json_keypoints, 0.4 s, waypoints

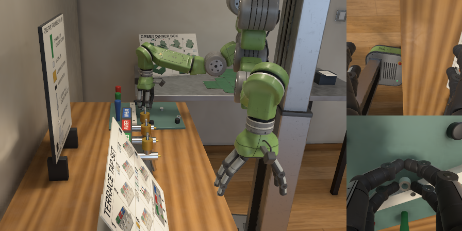R 469 -187 63, -1 0 -100, 19 98 0, 0, tips 19 -6 146, 18 7 146, -18 16 147, -18 -15 147. L 115 596 188, 0 0 -100, 99 13 0, 126, tips 18 74 147, 18 -74 147, -18 -74 147, -18 74 147. Base. Camera 278 1280 648, 4 -92 -39, -100 -6 4
{"right": {"points": [469.8, -187.2, 183.0, 467.3, -197.2, 63.0, 471.1, -177.5, 63.0], "thumb": [18.6, -6.3, 145.9], "index": [18.4, 6.7, 146.0], "middle": [-18.4, 16.2, 146.6], "ring": [-18.4, -15.1, 146.6]}, "left": {"points": [115.6, 595.8, 308.4, 187.9, 605.6, 188.4, 43.1, 586.3, 188.5], "thumb": [18.4, 74.0, 146.6], "index": [18.4, -74.1, 146.5], "middle": [-18.4, -74.1, 146.5], "ring": [-18.4, 74.1, 146.5]}, "base": [0.0, 0.0, 0.000]}

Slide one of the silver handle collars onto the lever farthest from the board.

{"right": {"points": [399.5, -73.4, 227.9, 397.0, -83.4, 107.9, 400.8, -63.8, 107.9], "thumb": [18.7, -4.3, 145.1], "index": [18.4, 3.3, 144.5], "middle": [-18.4, 10.5, 145.0], "ring": [-18.4, -9.9, 144.8]}, "left": {"points": [114.7, 596.2, 308.3, 187.1, 605.9, 188.3, 42.3, 586.7, 188.3]}, "base": [0.1, 0.1, 0.000]}
